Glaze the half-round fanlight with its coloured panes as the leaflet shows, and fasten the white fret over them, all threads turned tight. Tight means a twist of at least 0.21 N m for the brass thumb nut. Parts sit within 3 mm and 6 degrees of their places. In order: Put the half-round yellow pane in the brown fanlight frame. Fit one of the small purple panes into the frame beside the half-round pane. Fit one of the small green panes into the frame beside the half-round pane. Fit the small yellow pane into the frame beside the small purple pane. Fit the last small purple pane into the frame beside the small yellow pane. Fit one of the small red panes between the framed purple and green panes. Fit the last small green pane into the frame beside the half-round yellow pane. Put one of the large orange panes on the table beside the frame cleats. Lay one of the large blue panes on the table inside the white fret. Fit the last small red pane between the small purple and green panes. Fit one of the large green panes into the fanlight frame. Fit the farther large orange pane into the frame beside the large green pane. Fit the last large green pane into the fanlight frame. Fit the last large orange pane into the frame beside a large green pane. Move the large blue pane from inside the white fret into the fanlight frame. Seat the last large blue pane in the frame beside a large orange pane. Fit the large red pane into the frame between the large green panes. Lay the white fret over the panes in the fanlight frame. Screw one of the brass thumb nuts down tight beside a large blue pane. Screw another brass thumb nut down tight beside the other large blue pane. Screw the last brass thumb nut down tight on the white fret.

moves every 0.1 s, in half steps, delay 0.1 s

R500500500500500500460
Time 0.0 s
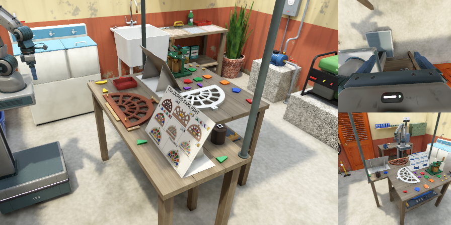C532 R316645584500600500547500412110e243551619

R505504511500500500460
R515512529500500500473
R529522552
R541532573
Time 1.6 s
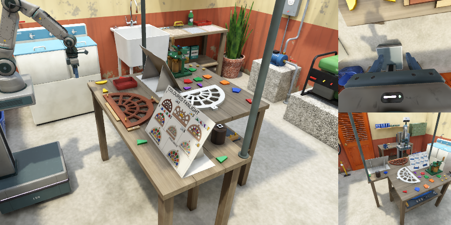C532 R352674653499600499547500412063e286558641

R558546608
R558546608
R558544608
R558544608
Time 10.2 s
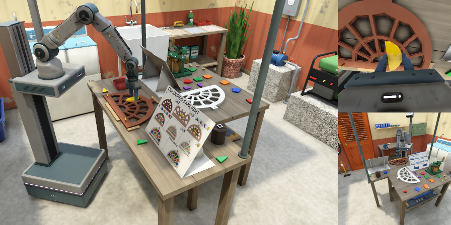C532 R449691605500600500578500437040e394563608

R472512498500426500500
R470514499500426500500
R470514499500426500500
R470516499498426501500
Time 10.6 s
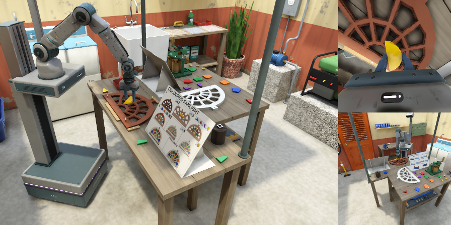C532 R444693605500600500599500485040e392562602

R470518499498430501500
R473520500500436500500
R477522501500446500500
R479524498501456502500
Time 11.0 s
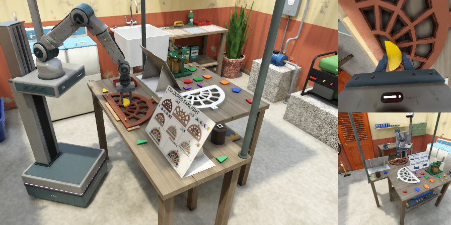C532 R438697605501600500595499533040e392564597

R485526500500470500500
R489526499500484500500
R494520500
R498508499500498500500
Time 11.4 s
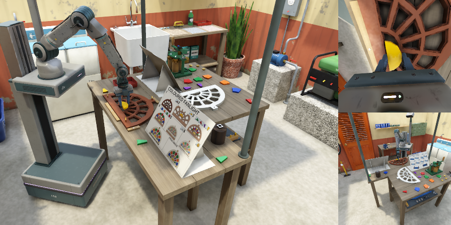C532 R435703605500600500587500550040e393567596

hold
hold
R499498502
R497498505
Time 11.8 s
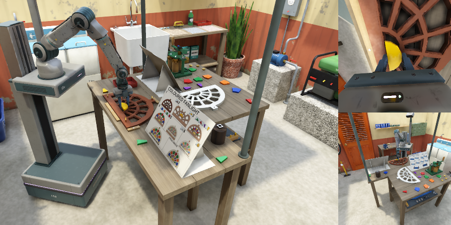C532 R435703605500600500587500550040e393567596

R494500506
R492500507
R490502509
R490502509
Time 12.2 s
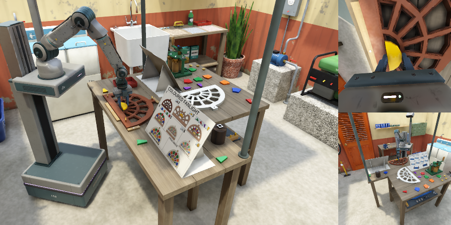C532 R434703606500600500587500550040e393566597

R490502509498498501500
R492504507
R494506506
R495508506
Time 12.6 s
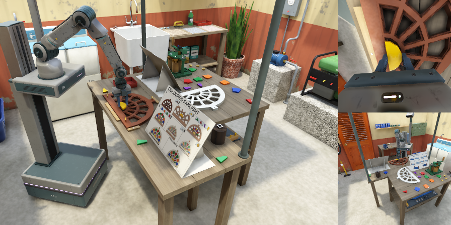C532 R432704608500600499586500551040e394566599

R499510502
R498512501
R500512500
R500510500
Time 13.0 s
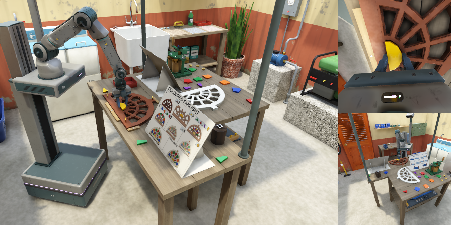C532 R431706608500600499586500551040e395567600

R500508500
R500504500500500500510
R500502500500500500505
hold
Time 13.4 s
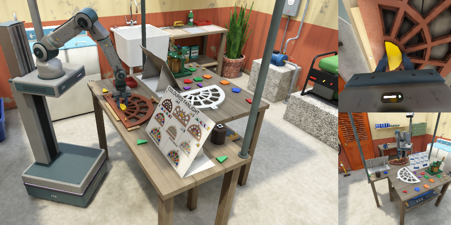C532 R431707608500600500586500551047e396568600

hold
hold
hold
R499480498
R503456497500504500500
